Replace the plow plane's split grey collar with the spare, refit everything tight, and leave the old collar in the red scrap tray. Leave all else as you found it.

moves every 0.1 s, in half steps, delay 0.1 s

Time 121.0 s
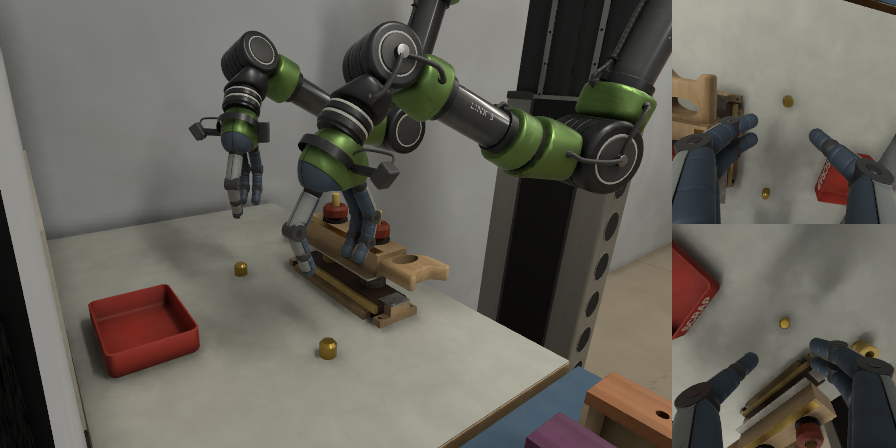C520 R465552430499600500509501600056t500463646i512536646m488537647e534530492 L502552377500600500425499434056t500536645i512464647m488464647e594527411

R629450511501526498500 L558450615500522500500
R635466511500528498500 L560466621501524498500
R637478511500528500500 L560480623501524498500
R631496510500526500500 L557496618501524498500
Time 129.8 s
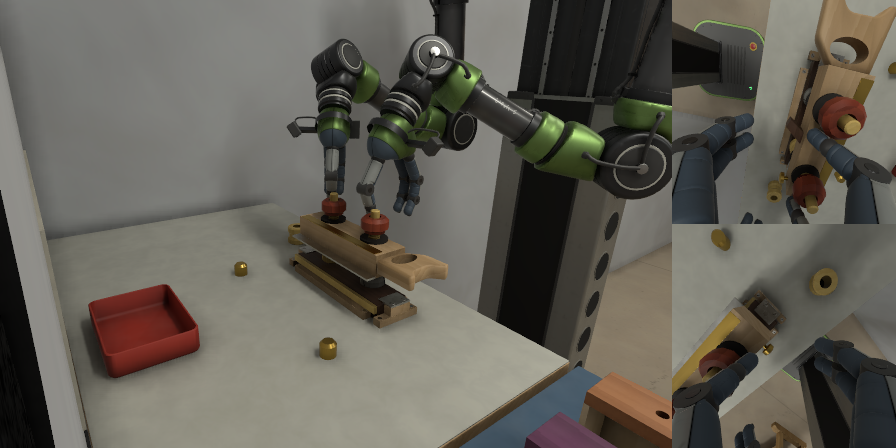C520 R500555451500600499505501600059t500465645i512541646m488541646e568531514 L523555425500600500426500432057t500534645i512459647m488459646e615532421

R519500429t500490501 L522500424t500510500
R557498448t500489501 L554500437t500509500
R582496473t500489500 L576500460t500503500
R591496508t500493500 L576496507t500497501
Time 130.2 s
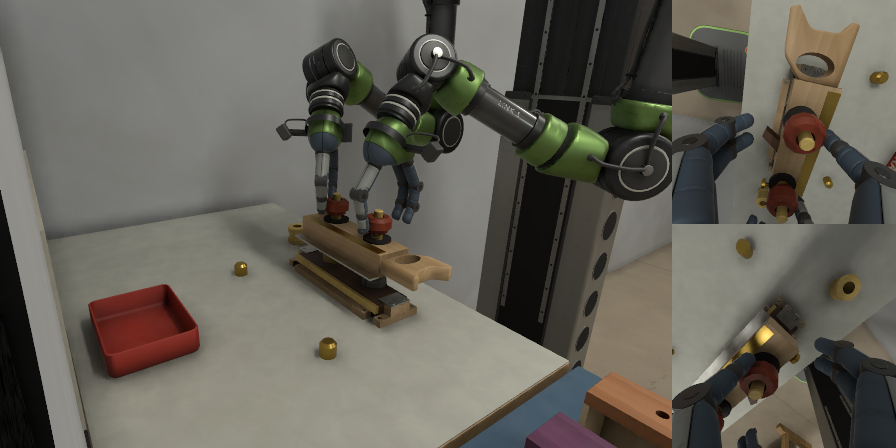C520 R499555441500600499507501600070t500454646i512541646m488541646e561532511 L523555414500600500426500433073t500549645i512459647m488459646e616532420

R570496542t500502500 L564494548t500494501
R525498568t500506500 L526496576t500492501
R484500574t500507500 L483498579t500490500
R447500553t500505500 L442500554t500493500
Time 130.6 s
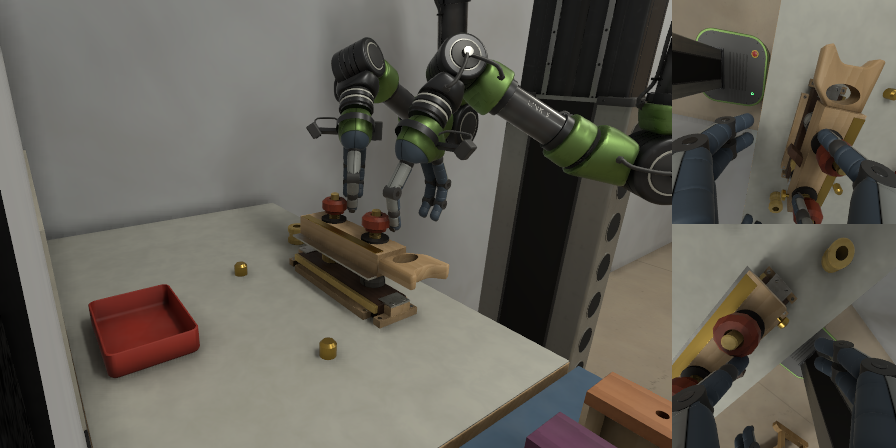C520 R509555448500600500505500600070t500454645i512541646m488541646e570531518 L533554422499600500427499432066t500542646i512459647m488459646e623533419

R429500520t500504500 L421500520t500497499
R428500477t500502500 L430502483
R444498444 L449502453t500504500
R480500431 L487500433t500507501
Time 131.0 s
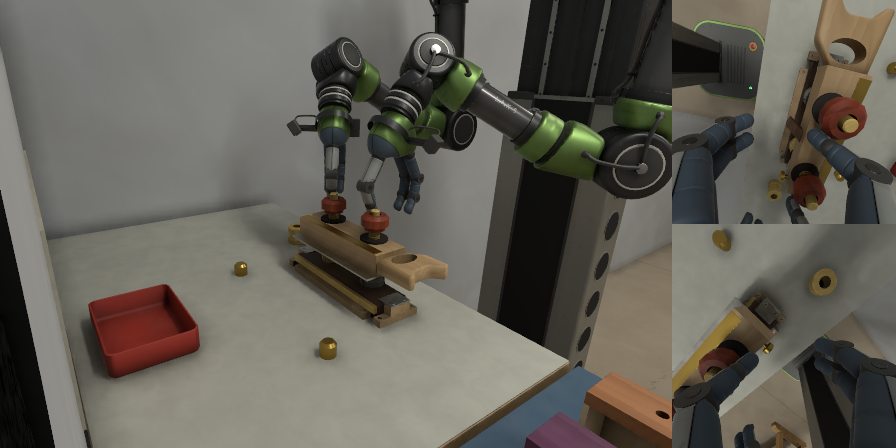C520 R500555451500600499505501600059t500465645i512541646m488541646e568532514 L523554425499600500426499432057t500534645i512459647m488459646e615532421

R519500429t500490501 L522500424t500509501
R557498448t500489501 L554500437t500509501
R582496473t500489501 L577500462t500503500
R593496509t500493500 L577496509t500497500
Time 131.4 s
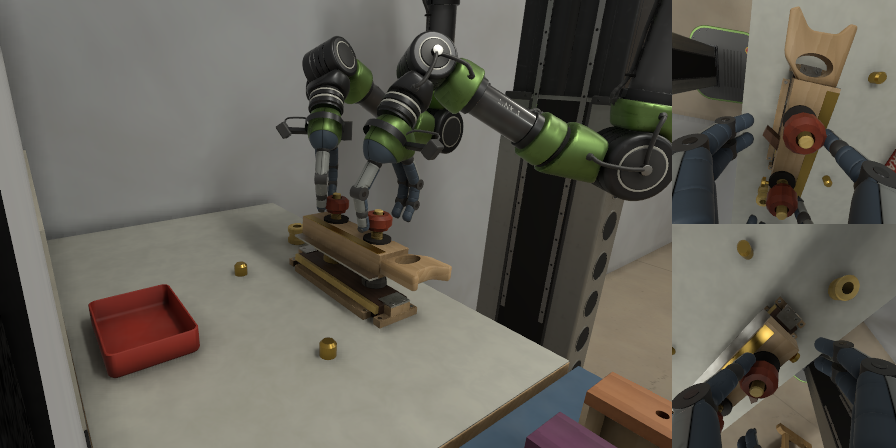C520 R501555440500600500507500600073t500451646i512541646m488541646e562532512 L525554413500600500426500433073t500549646i512459647m488459646e619533420

R570496542 L564496548t500494500
R525496568t500506500 L525496574t500492500
R483500572t500507500 L482498577t500492500
R447500553t500505500 L442500554t500495500
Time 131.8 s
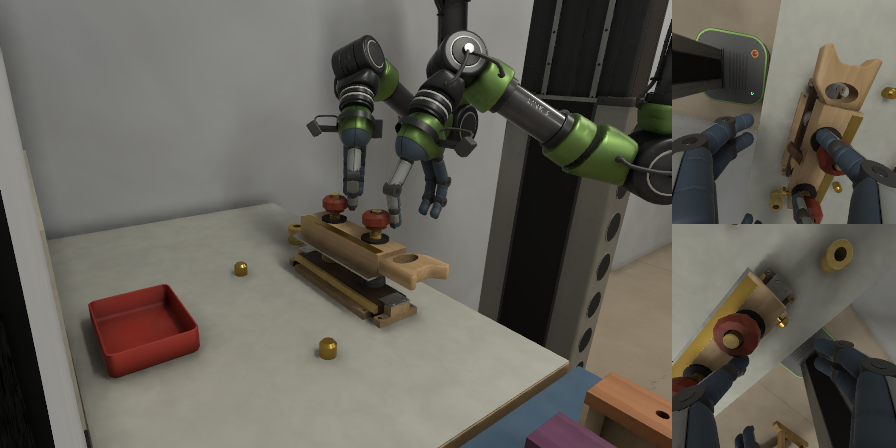C520 R510554446500600500505500600071t500453646i512541646m488541646e569531517 L533553420499600500427499432067t500543645i512459647m488459646e624533419

R429502520t500504500 L422502520t500497500
R430500476 L431500480t500501500
R444500442 L450500449
R476500413 L480500421t500505500
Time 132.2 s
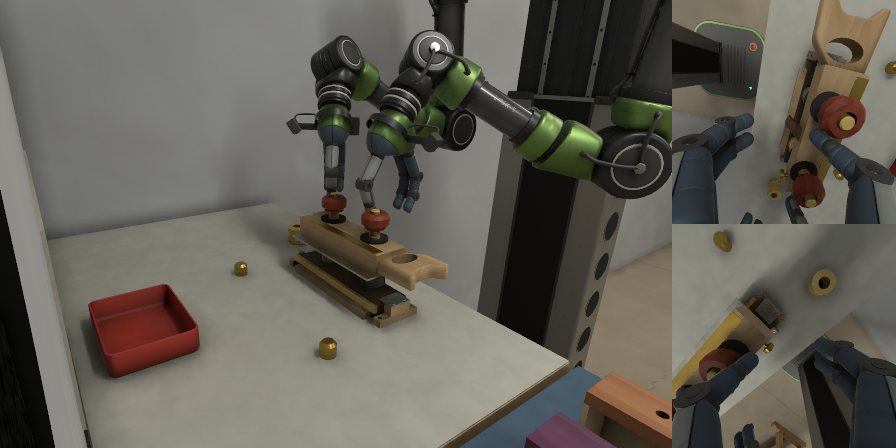C520 R498554449500600499505501600059t500465645i512541646m488541646e565532512 L521553423500600500426500432061t500538645i512459647m488459646e613532421

R508498401502504501500t500492500 L501500407500500500500t500505500
R528498416500514502500t500489500 L509500421500510500500t500504500
R536494446500528502500t500492500 L504498458500524500500
R530494474500538500500t500497500 L491494490500534502500t500500501
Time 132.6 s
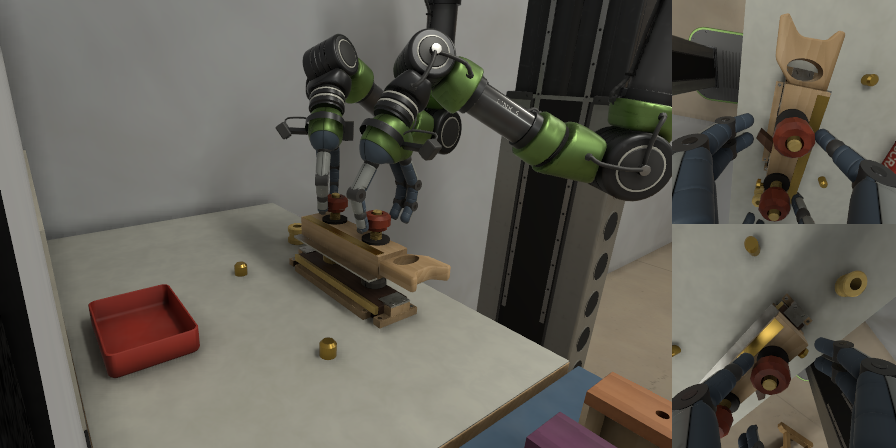C520 R499554437500600500509500600067t500457645i512541646m488541646e559533508 L521554411500600500425500434067t500543645i512459647m488459646e613532420

R522496488498540500500t500501500 L483496506498536500500t500499500
R513498493498534500500t500503500 L483498506498530500500
R509498494498526500500 L486498503500522500500
R507498494500516500500 L494498501
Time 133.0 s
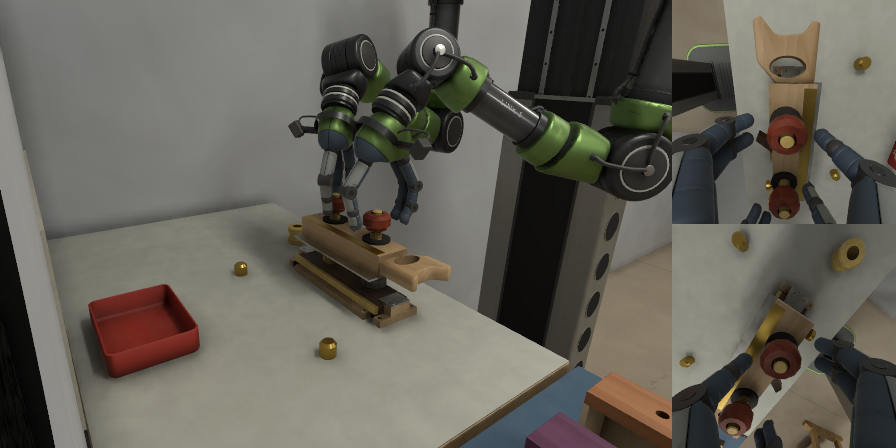C520 R502553434500600500529500596067t500457645i512541646m488541646e560533510 L519553411500600500414500449066t500542645i512459647m488459646e613532419

hold
hold
hold
hold
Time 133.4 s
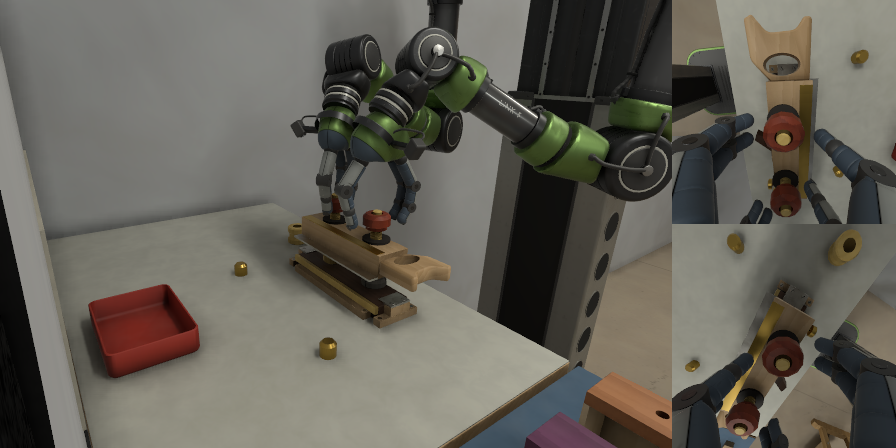C520 R503553434500600500534500594066t500458645i512541646m488541646e560532511 L518553411500600500412500453066t500542645i512459647m488459646e612532419

hold
L500500500
R500500500500498500500 L502500500500498500500
R495500505500484500500 L510500498500486500500
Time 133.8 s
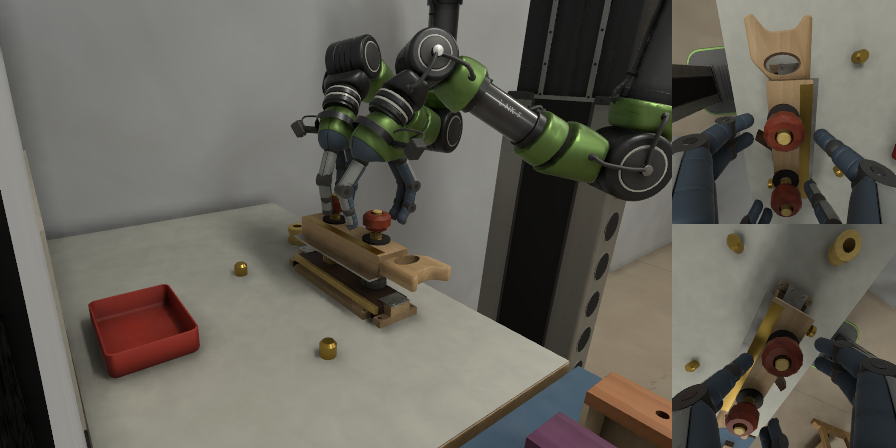C520 R503553434500600500534500594066t500458645i512541646m488541646e560532511 L518553412500600500412500452066t500542645i512459647m488459646e612532419

R490502509500468500500 L517500496500472500500
R485502512500454500500 L523502494498462500500
R487502516500452500500 L530502495498458500500
R517500525498464500500 L549500504500468500500
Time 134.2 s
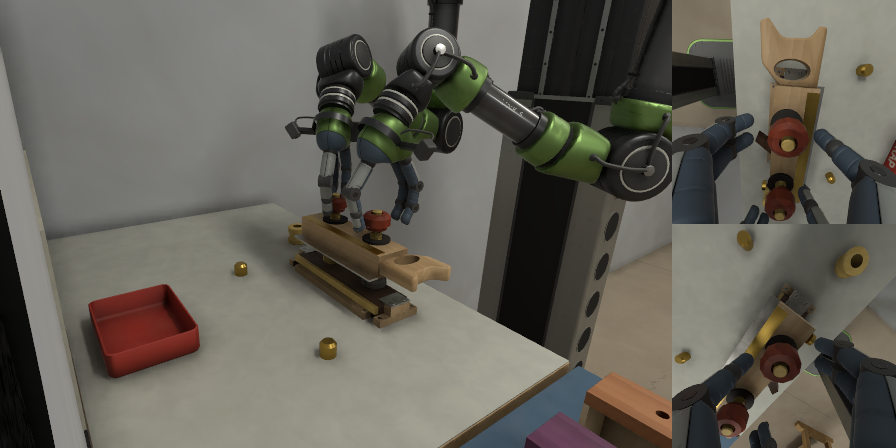C520 R501554435500600500515500599066t500458645i512541646m488541646e559533509 L521554411500600500422500438066t500542645i512459647m488459646e614532419

R551500537 L571500519
R566498547 L575498543500492500500
R558498558 L561498563
R524498570t500505500 L526498578
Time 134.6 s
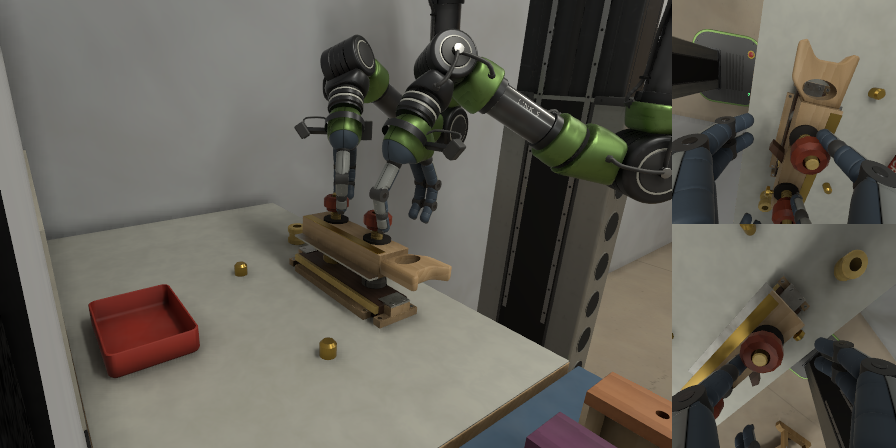C520 R507554440500600499506501600071t500453645i512541646m488541646e563532513 L530554414500600500427500431069t500545645i512459647m488459646e620533419

R486500576502500500500t500506500 L487498578t500497500
R448500556t500506500 L446502555
R428502525t500504500 L423502522
R427502479 L428504483
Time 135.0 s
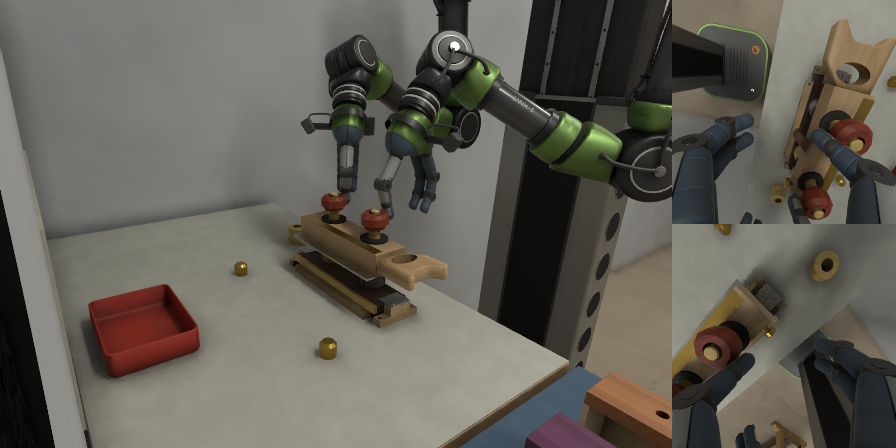C520 R506553451500600499505501600063t500461645i512541646m488541646e570531517 L529553425499600499428499431061t500538645i512459647m488459646e620533420

R442502442t500498501 L446504450t500506501
R474502414t500494501 L477504419t500507501
R506500402502502500500t500492501 L500500403502502500500t500506500
R527498421500514502500t500492500 L509500423500512500500t500503500
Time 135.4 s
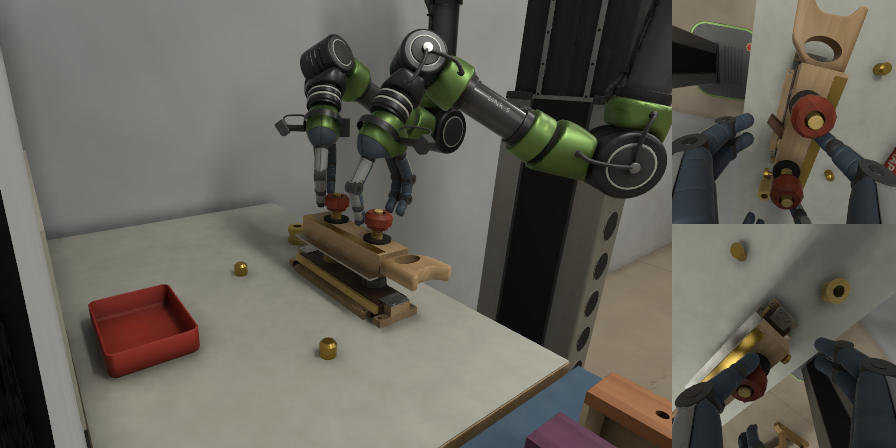C520 R496554443500600500506500600062t500462646i512541646m488541646e561532510 L520554418500600500427500432068t500544646i512459647m488459646e612532421

R532494448500528502500t500495500 L500496461500526502500t500500499
R527494477499540502500t500498500 L488494493499534502500t500498500
R518496489498542500500t500501500 L481496505498536500500
R513498493498534500500 L481498507498530500500
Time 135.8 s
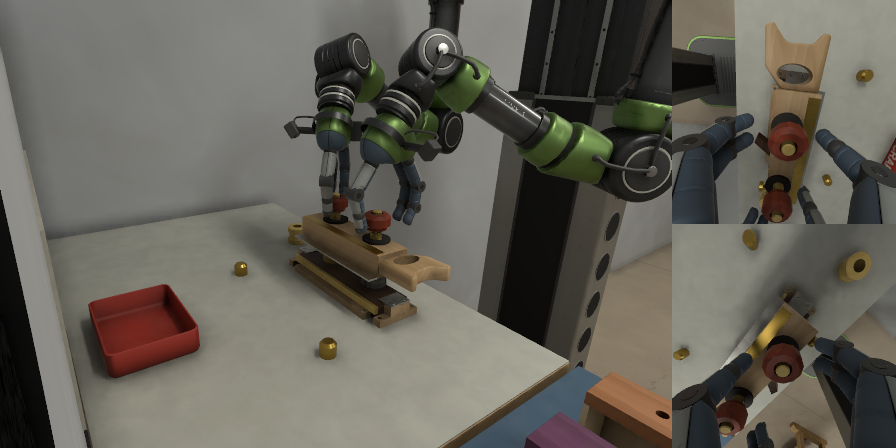C520 R502553434500600500523500597067t500457646i512541646m488541646e559533509 L520553411500600500417500444067t500543645i512459647m488459646e613532419

R509498494500526500500 L486498503500522500500
R507498494 L494498501500514500500
R505498497500508500500 L500498500
hold
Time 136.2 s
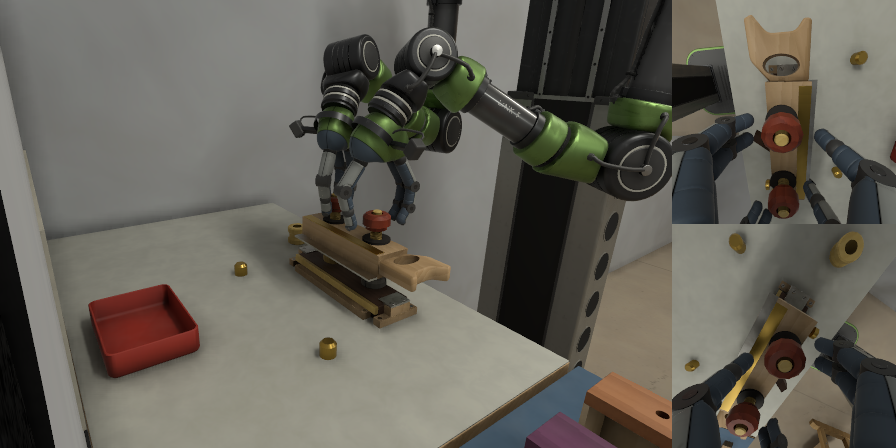C520 R502553433500600500534500594066t500458646i512541646m488541646e559533510 L518553411500600500412500453066t500542646i512459647m488459646e612532419

hold
hold
hold
hold
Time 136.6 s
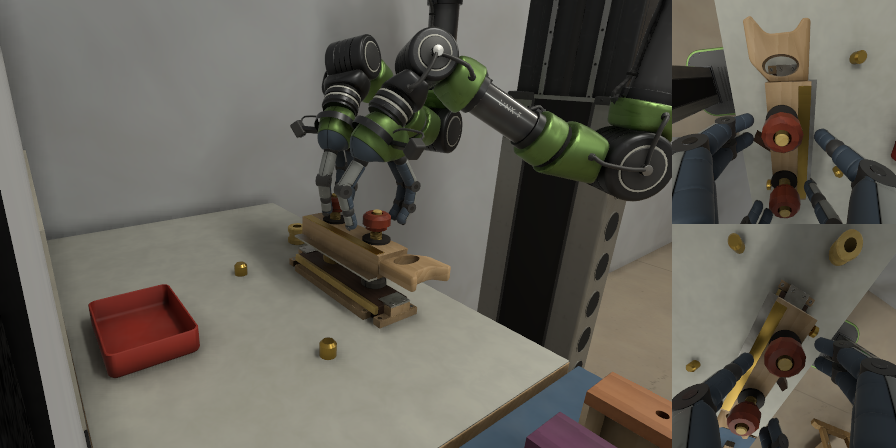C520 R503553433500600500534500594066t500458646i512541646m488541646e559533510 L518553411500600500412500453066t500542646i512459647m488459646e612532419

R502502500t500504500i500496501m500496501 L502502500t500496500i500504500m500504500
R502504500t500512500i500488501m500488501 L502506500t500488500i500512500m500512500
Rt500512500i500488500m500488500 Lt500488500i500512500m500512500
R502504501t500512500i500488500m500488500 Lt500488500i500512500m500512500
Rt500504499i500497499m500497499 Lt500497500i500502500m500502500
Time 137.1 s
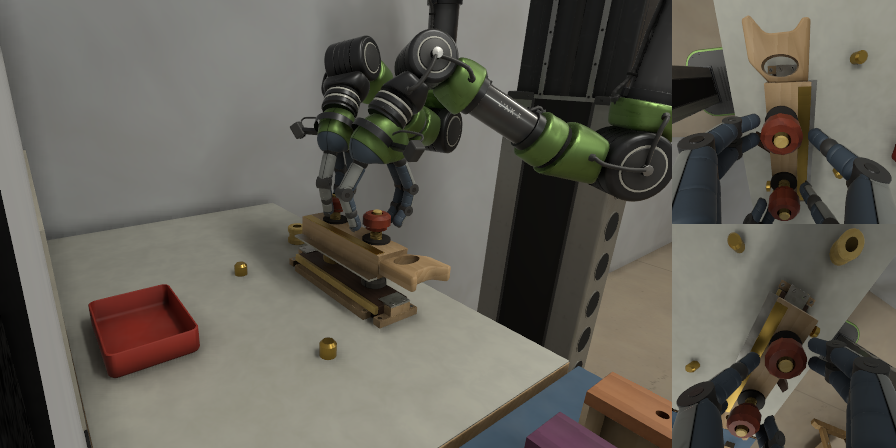C520 R502554433500600500534500594048t500467646i512532647m488532647e559533510 L518554411500600500412500453048t500533646i512468647m488468646e613532419

R502500501t500512497i500491498m500490498 Lt500488497i500509498m500508498
Rt500501500i500498500m500498500 Lt500498500i500502500m500502500
Rt500510498i500492499m500492499 Lt500490497i500508498m500508498
Rt500518494i500486496m500486496 Lt500483494i500514496m500514496
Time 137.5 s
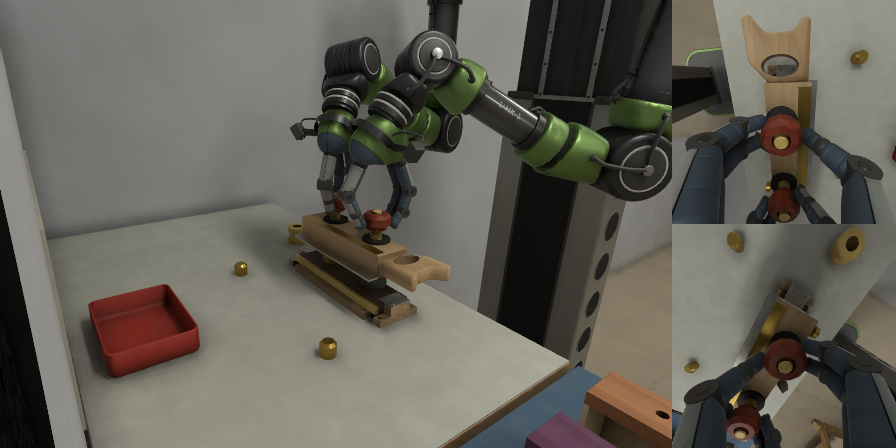C520 R502554433500600500534500594036t500473645i512526646m488526646e560533511 L518554411500600500412500453036t500526645i512473646m488473646e613532419

Rt500523491i500482494m500482494 Lt500477491i500519494m500518494
Rt500523491m500482494 Lm500519495
Rt500523491i500481494m500480494 Lt500478492i500520494m500520494
Rt500524491
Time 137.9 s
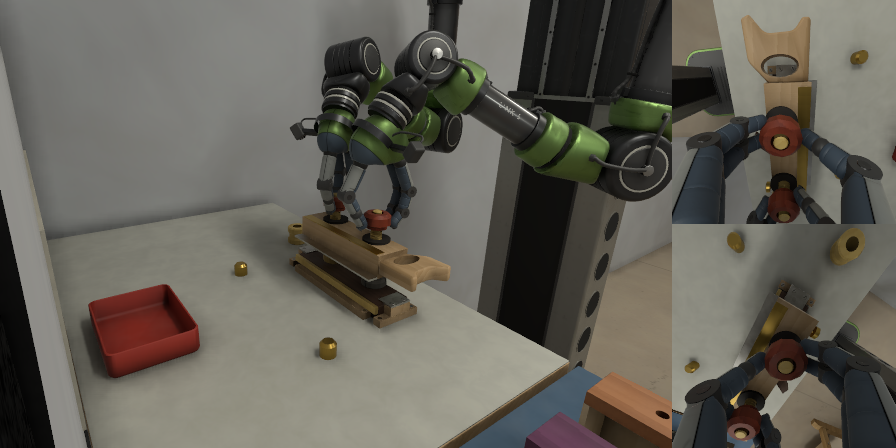C520 R502554433500600500534500594033t500475644i512525646m488525646e560533511 L518554411500600500412500453033t500524644i512474646m488474646e613532419

Rm500479493 L502498501m500521494
R502494501i500480494 L502494501t500477491i500520494
R502490501500498500500t500525490 L502490501
R502490500500492500500 L502490501500492500500m500521493
R502492500500484500500 L502492501500484500500
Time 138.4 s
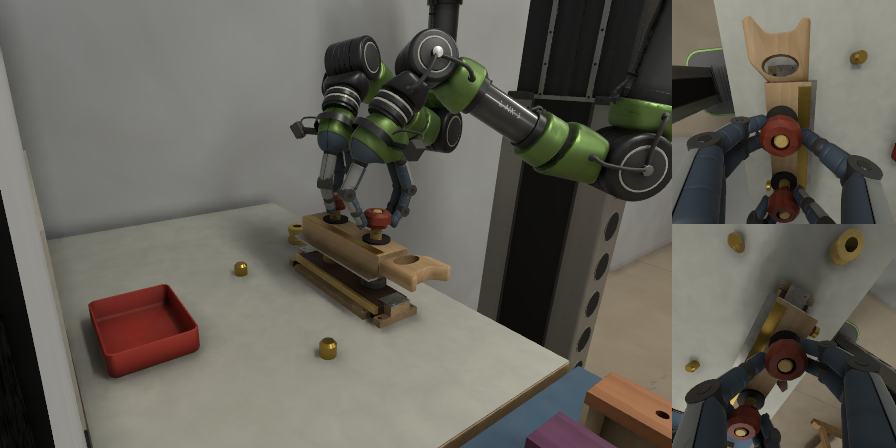C520 R503554433500600500534500594033t500475644i512525646m488525646e560533510 L518553411500600500412500453033t500524644i512475646m488474646e612532419

R502494500500474500500 L502494500500472500500
R502496500500466500500 L502496500500466500500
R502496501500464500500 L502496500500464500500
R502496501500466500500 L502496500500466502500
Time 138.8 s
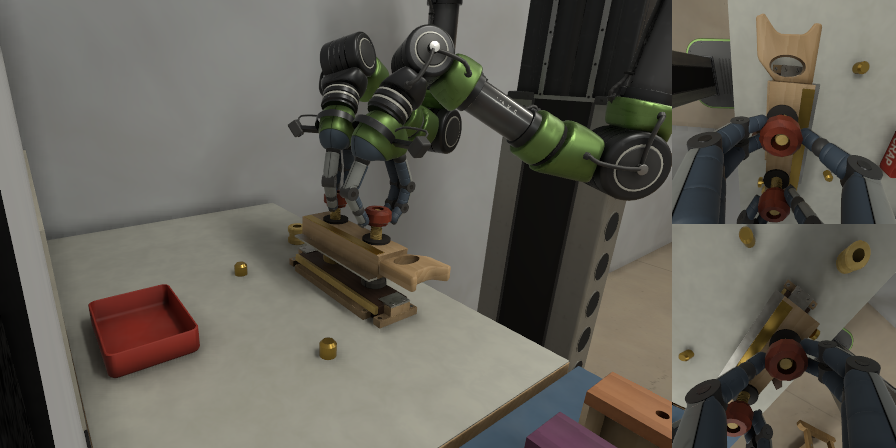C520 R503553433500600500520500598033t500475644i512525646m488525646e559533509 L518553411500600500420500441033t500524644i512475646m488474646e611532420

R502496501500476500500 L502496500500476500500
R502498500498486500500 L502498501500486500500
L502498501
hold
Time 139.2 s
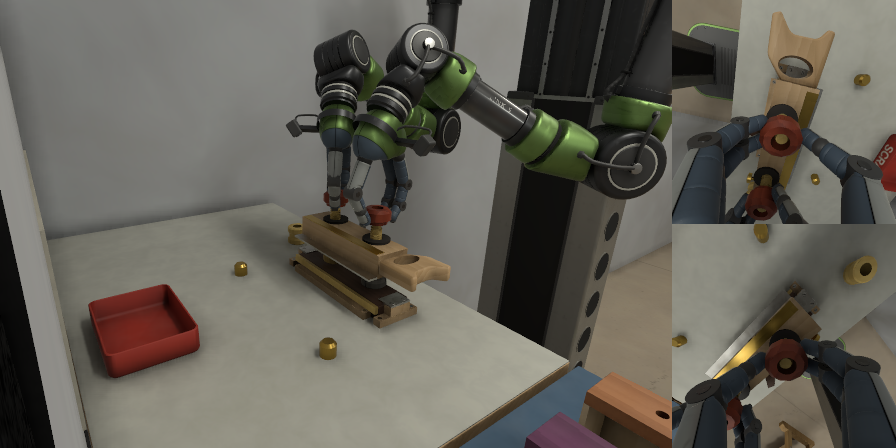C520 R503553433500600500507500600033t500475644i512525646m488525646e558533508 L518552411500600500428500431033t500524644i512475646m488474646e609532420

hold
R502498501
R502488501t500521493i500482495m500482495 L502488500t500481494i500518495m500518495
R502468501t500518494i500485495m500484495 L502468500t500483495i500516496m500516496
R493446496t500516495i500486496m500485495 L494446493t500485496i500514496m500515496
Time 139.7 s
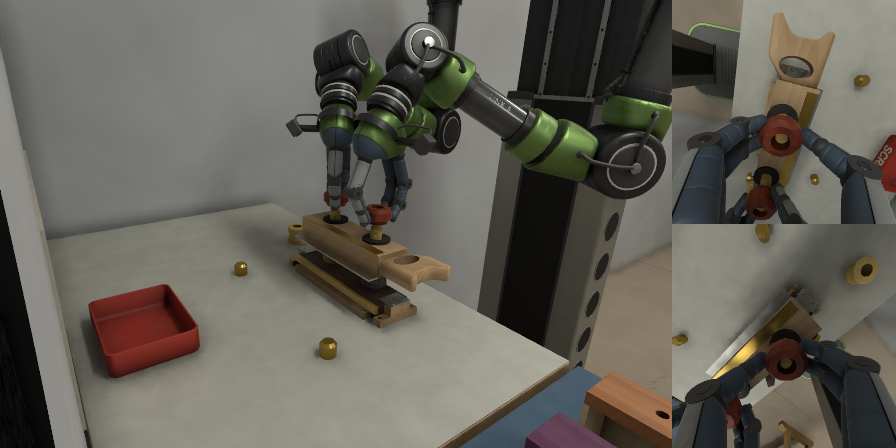C520 R503551433500600499507501600033t500475644i512525646m488526646e557533508 L518551411500600500428500430033t500525644i512475646m488474646e609531420

R478430487t500515496i500487497m500486496 L480430485t500486496i500513496m500513496
R451440471t500514496i500488497m500487496 L456440464i500512497m500512497
R418466453502498500500 L428468442500502500500t500487497i500511497
R394500438t500513497i500489497m500488497 L407500425t500488497m500511497
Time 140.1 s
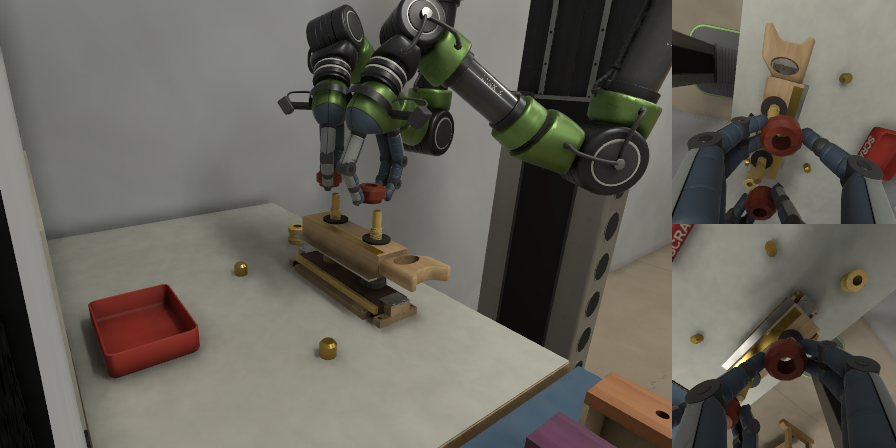C520 R496542429500600500507500600034t500474645i512525646m488526646e549532499 L512542406500600500428500430034t500525645i512475646m488474646e599529419

R382522433 L394524415i500510497
R387546436i500490497 L399546418
R401572443m500489497 L411572428499502502500t500488497m500510497
R425598457499498502500 L433598447
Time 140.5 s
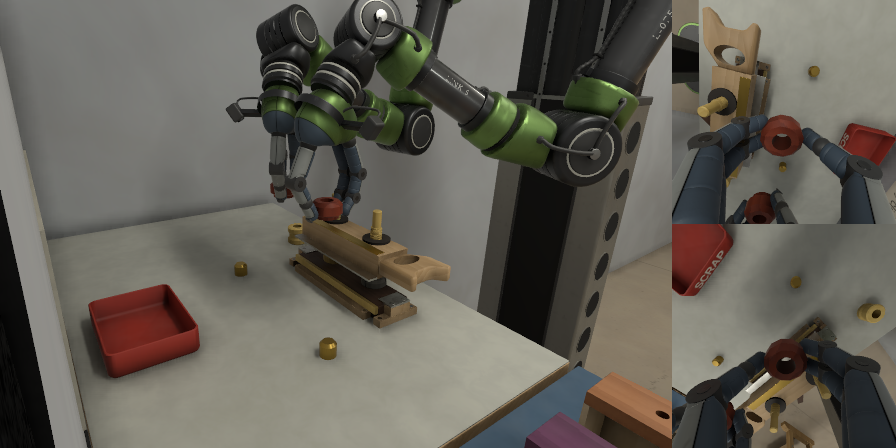C520 R478548419501600501506499600034t500474645i512525646m488525646e536529488 L495548393501600500428501431034t500526645i512475646m488474646e587525415

R452622473 L458622465499502502500
R476636486 L479638483
R493644496 L494644491
R500634500 L500634498
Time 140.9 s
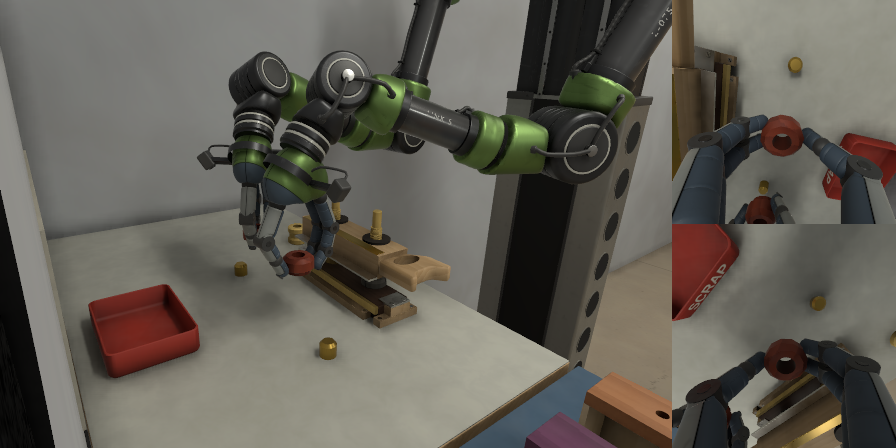C520 R471565415501600500505499600034t500474645i512525646m488526646e535529488 L489565388501600500427501432034t500526645i512475646m488474646e586524413

R502610501 L504610501
R502576501 L505576503
R504542501 L502542501
L502518501
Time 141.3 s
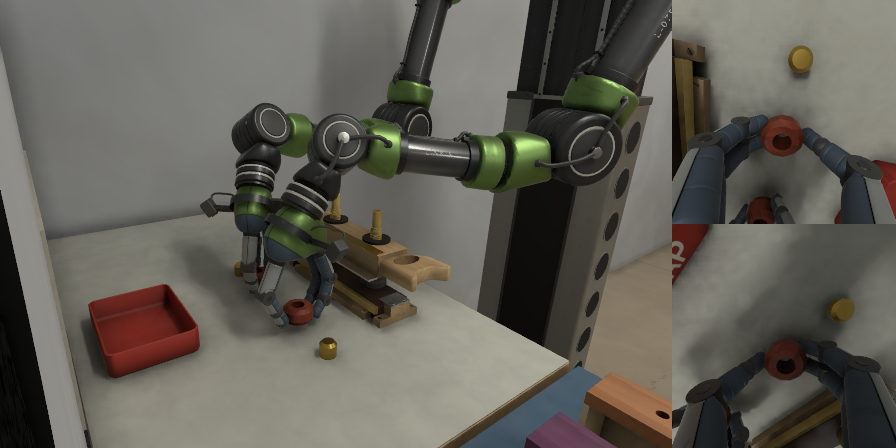C520 R471583415500600500505500600034t500474645i512525646m488526646e537530489 L489582388500600500427500432034t500526645i512475646m488474646e588525414

hold
R502500501
hold
hold
hold
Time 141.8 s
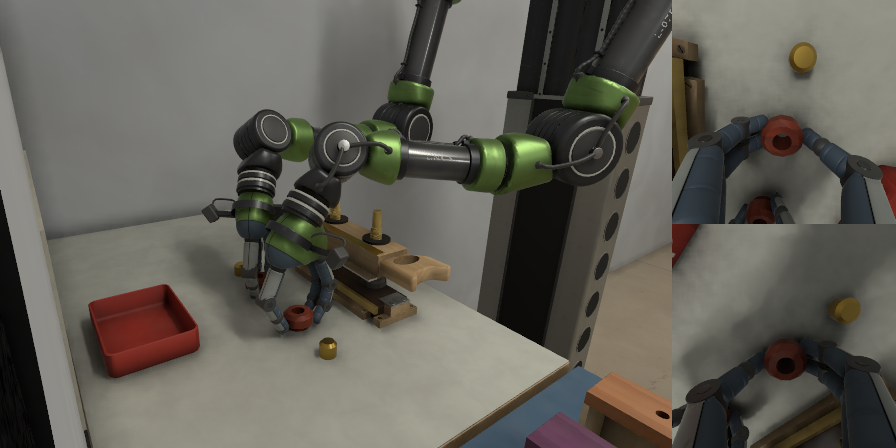C520 R471584415500600500505500600034t500474645i512525646m488526646e537530490 L489584388500600500427500432034t500526645i512475646m488474646e588525414

R502504500t500506499i500495499m500494499 L502502500t500494499i500504499m500505499
R502508500t500501500i500499500m500499500 L502508500t500499500i500501500m500501500
R502508500t500499500i500502500m500502500 Lt500501500i500499500m500499500
Rt500497500i500503500m500503500 Lt500503500i500497500m500497500
Rt500496500i500504500m500504500 Lt500504500i500496500m500496500
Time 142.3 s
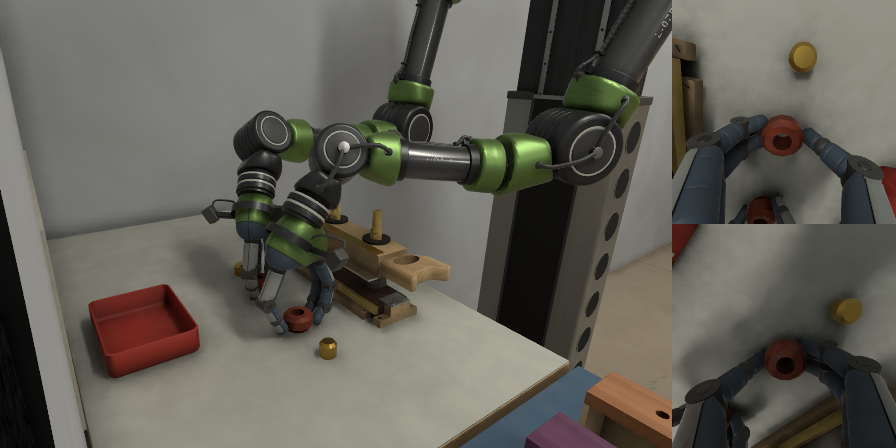C520 R471584415500600500505500600037t500473645i512527646m488527646e537530489 L489584388500600500427500432038t500528645i512474646m488473646e588525414

R502504501t500491500i500509500m500509500 L502500501t500509500i500491500m500491500
R503486503t500489500i500511500m500511500 L502484501t500519500i500480500m500481500
R503462503t500489500i500511500m500512500 L502460501t500522500i500478500m500478500
R502424501t500494500m500507500 L502424501t500513500i500486500m500486500
